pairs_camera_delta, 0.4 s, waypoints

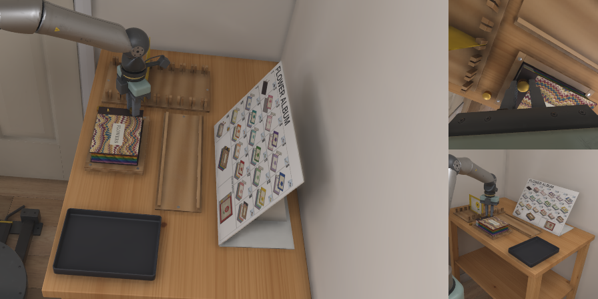R -257 -116 1489, -14 68 72, 54 66 -52, 21. Camera 1093, 13 -68 -72

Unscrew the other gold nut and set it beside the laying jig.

position x=+0 y=+0 z=+0 rotation rx=+6.1 ry=-31.7 rz=-33.7 grip=-21
